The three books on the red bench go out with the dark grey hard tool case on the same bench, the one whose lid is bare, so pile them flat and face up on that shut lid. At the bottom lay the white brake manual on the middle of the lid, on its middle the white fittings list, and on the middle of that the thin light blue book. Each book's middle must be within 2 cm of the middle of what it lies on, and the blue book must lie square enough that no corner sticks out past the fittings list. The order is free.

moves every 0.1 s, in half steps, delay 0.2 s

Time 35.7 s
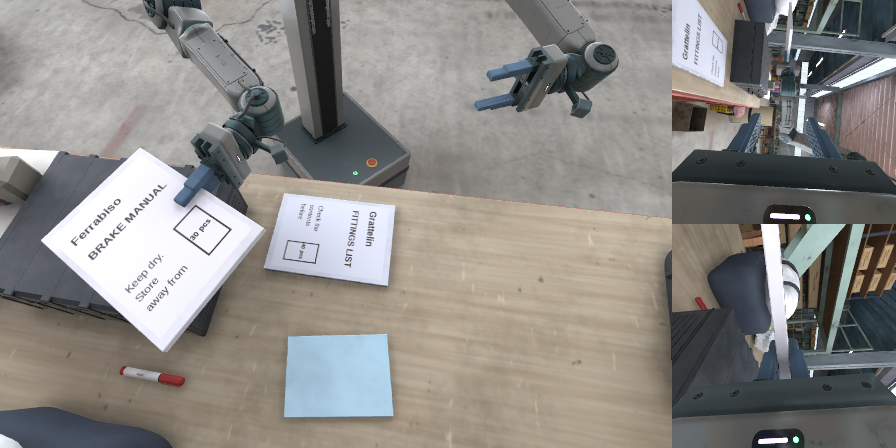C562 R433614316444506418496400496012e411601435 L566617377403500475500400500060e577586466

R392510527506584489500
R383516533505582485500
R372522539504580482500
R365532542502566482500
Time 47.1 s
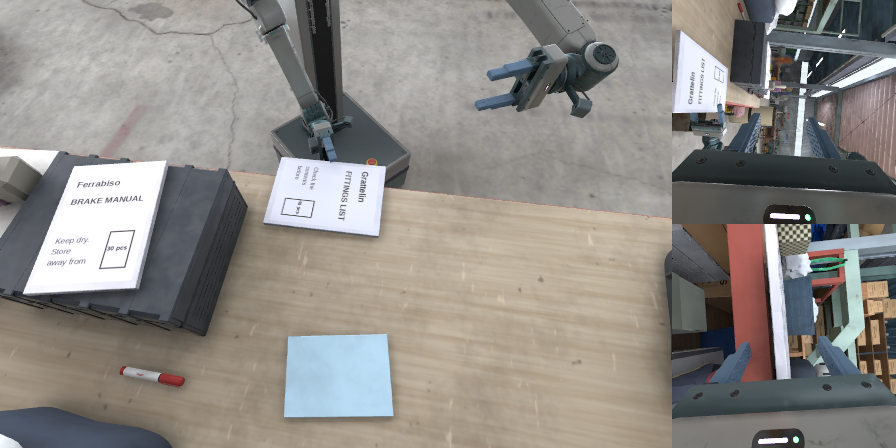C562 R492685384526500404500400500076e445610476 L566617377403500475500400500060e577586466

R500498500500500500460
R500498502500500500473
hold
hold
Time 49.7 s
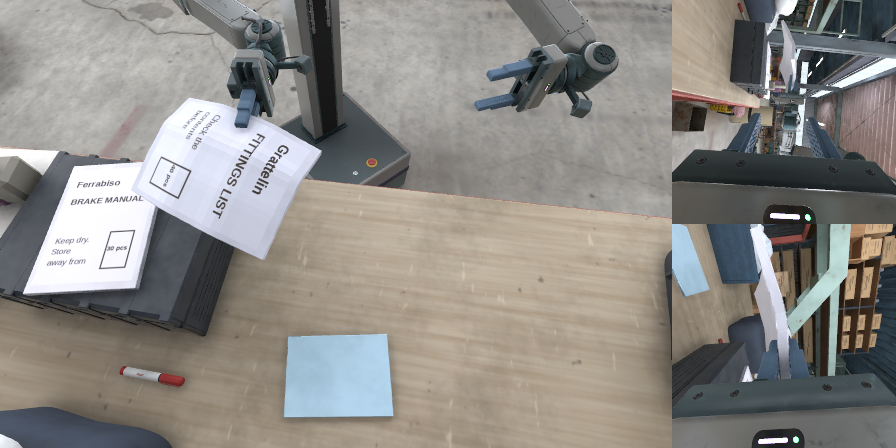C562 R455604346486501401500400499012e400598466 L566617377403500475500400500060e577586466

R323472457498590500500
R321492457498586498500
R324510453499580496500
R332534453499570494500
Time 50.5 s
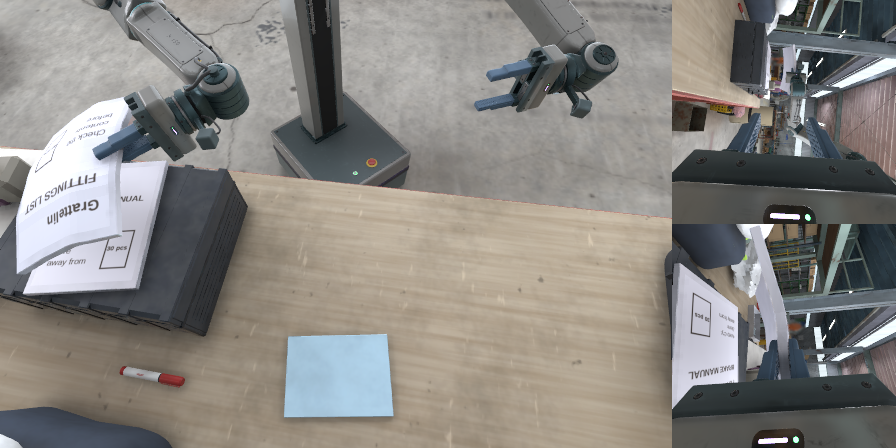C562 R402603330416507447493400498012e391587429 L565617377403500475500400500060e577586466

R468590497500506471500
R483576503499504465500
R491562504499502463500
R495544505500502471500
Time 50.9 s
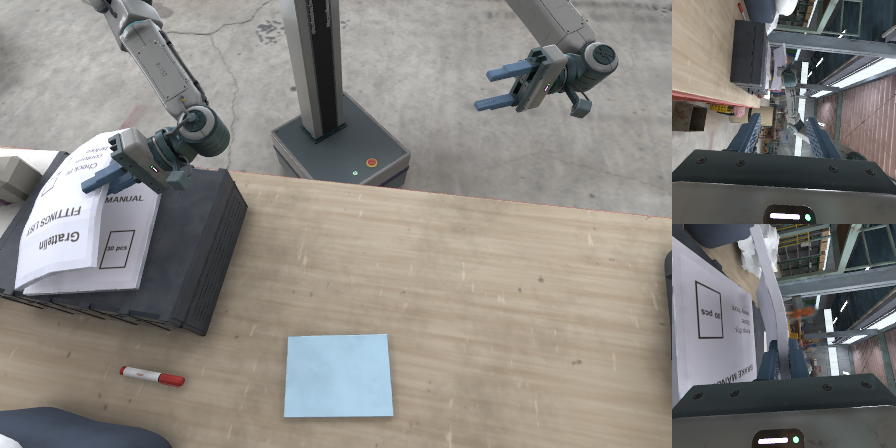C562 R390618326412515455483401499012e392587426 L566617377403500475500400500060e577586466

R497526504
R499510504
hold
hold
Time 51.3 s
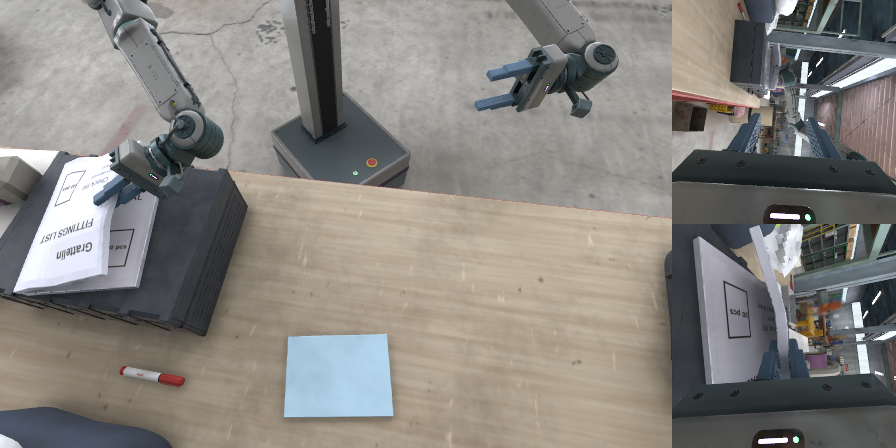C562 R389627326416531456466406499012e390586426 L566617377403500475500400500060e577586466

hold
R501494504500500502500
hold
R499496504500500502540
R499496504500500500540
R499496504500500500540
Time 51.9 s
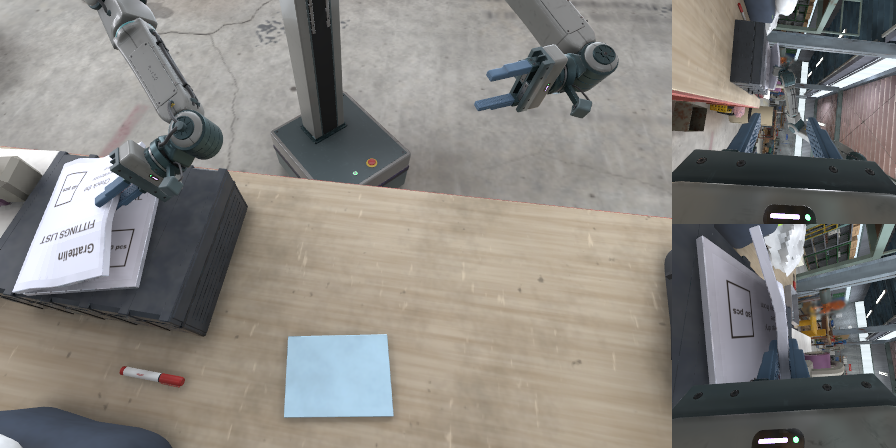C562 R389628326416531456465406499012e390586426 L566617377403500475500400500060e577586466

R502494502500500500540
R502494502500500502540
R502494502500500502540
R502494502498500502537
R501494504498500500500
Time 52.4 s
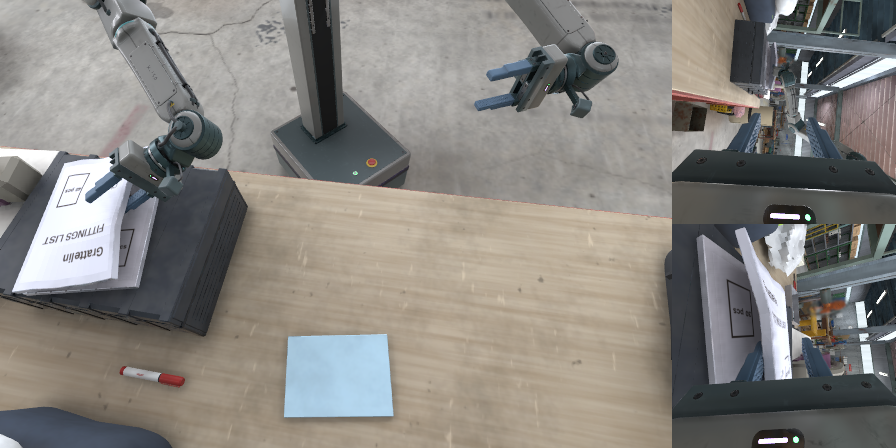C562 R389628326416532456465406499053e390586426 L566617377403500475500400500060e577586466

hold
hold
hold
hold
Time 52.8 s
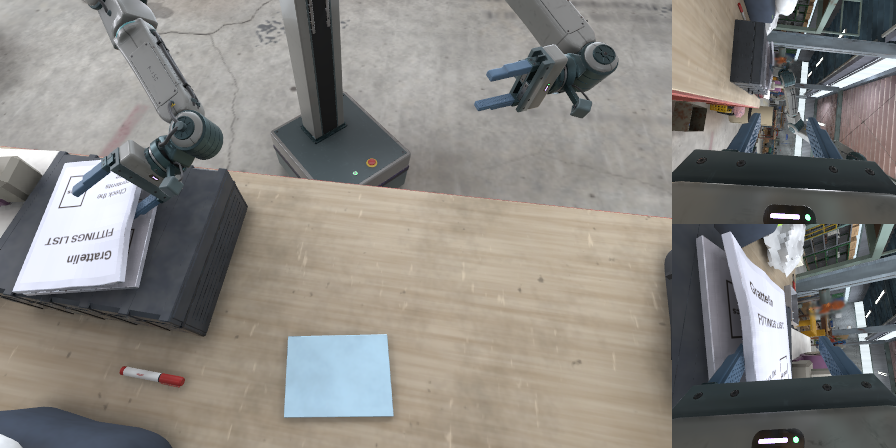C562 R389628326416531456466406499090e390586426 L566617377403500475500400500060e577586466

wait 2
R502500502500500492500
R504506503502500482500
R504510503501500474500
R505510503500500469500
R512510502500500469500
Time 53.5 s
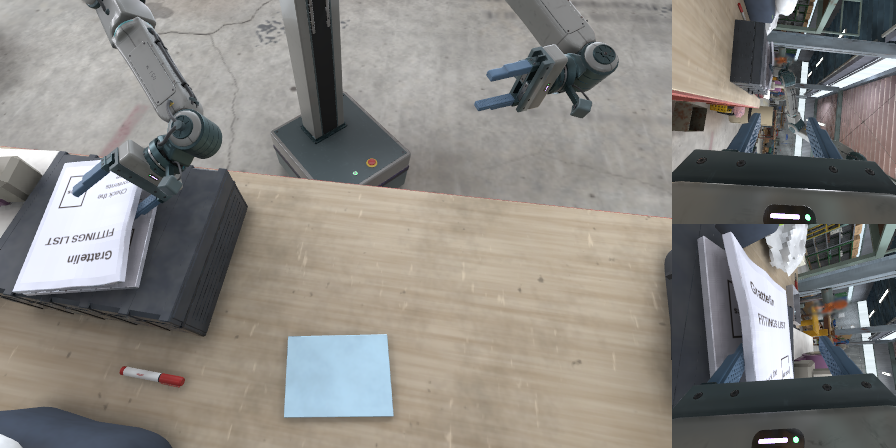C562 R389629327417534456463407499090e389585426 L566617377403500475500400500060e577586466

R522510502500500471500
R536506503500500480500
R548500506
R552484517
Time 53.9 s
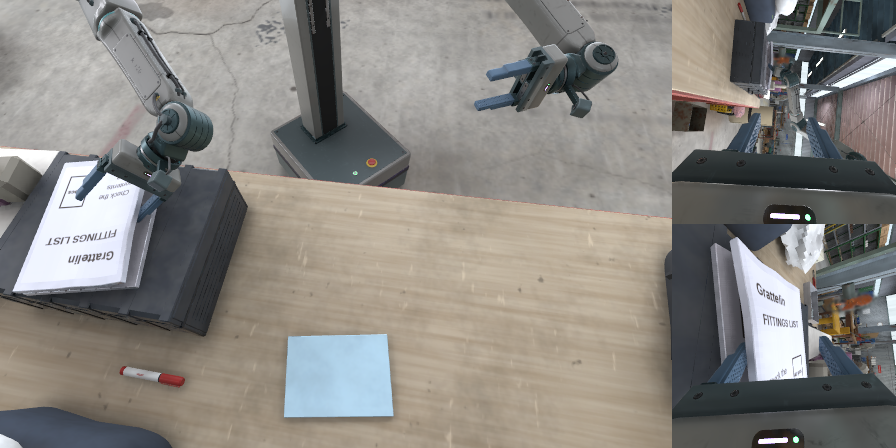C562 R391631326423547456448414499090e385580424 L565617377403500475500400500060e577586466

R551466529
R552444535500496500500
R561428529502490502500
R583424493501480504500
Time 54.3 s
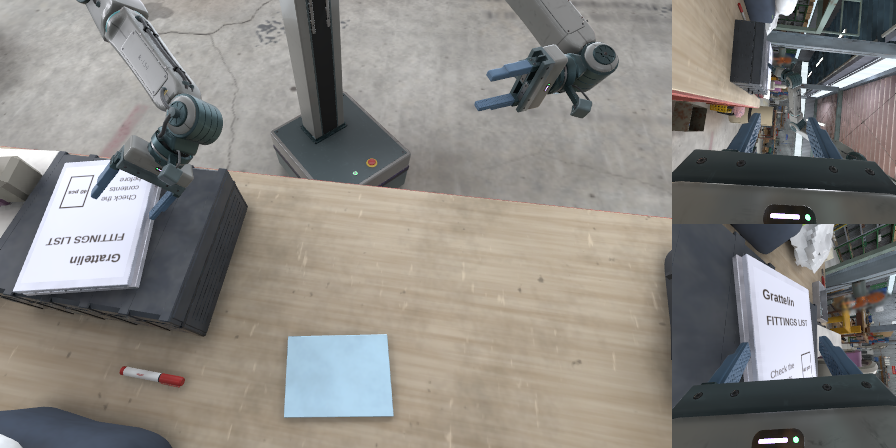C562 R398630328426551456444417499090e387582425 L566617377403500475500400500060e577586466

R606428450501468506500
R623444409503456507500
R632460384502446509500
R633474372504438511500
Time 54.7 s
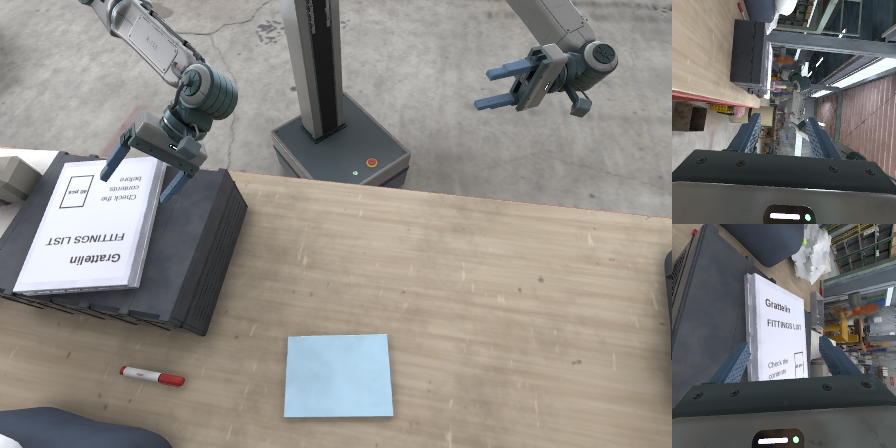C562 R410619328429550450446416493090e389584424 L565616377403500475500400500060e577586466

R634484366503432513500
R634492364503426513500
R636498365503422513500
R640504367501420513500
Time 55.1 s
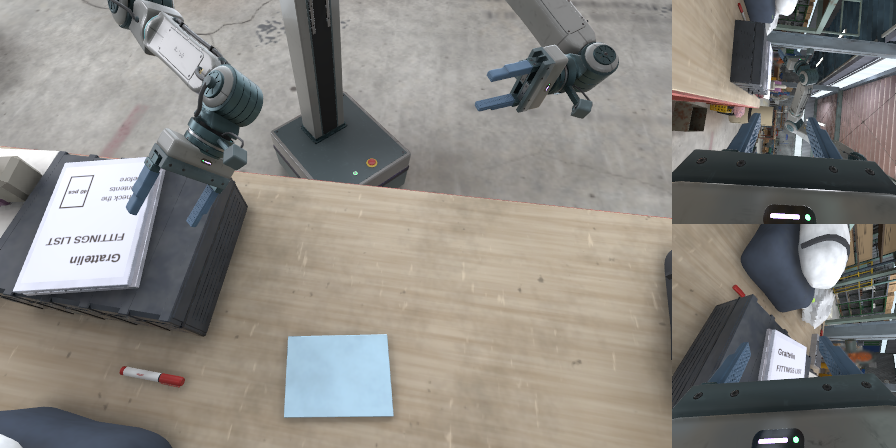C562 R430615309445548432455414475090e405592418 L566617377403500475500400500060e577586466

R643510370501420513500
R644514375501422513500
R645516379504424511500
R647518383504430511500
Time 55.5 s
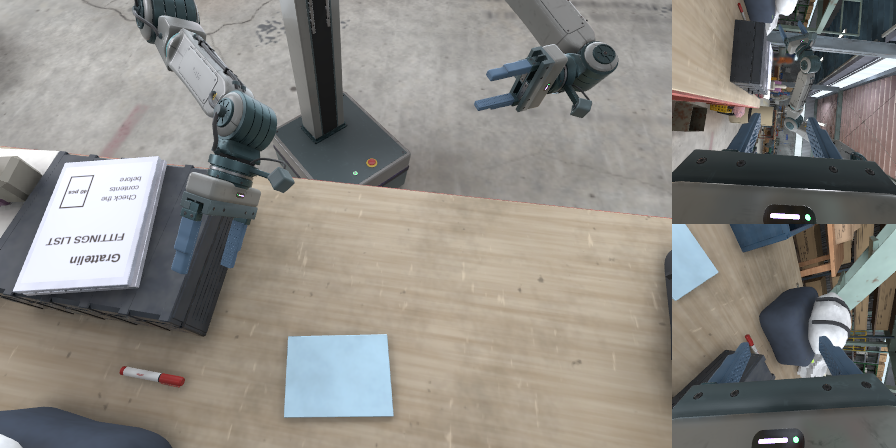C562 R451616288473547416475412459090e418594411 L566617377403500475500400500060e577586466

R647522389502434509500
R643526399501444506500
R633532411501452506500
R608534432501466504500
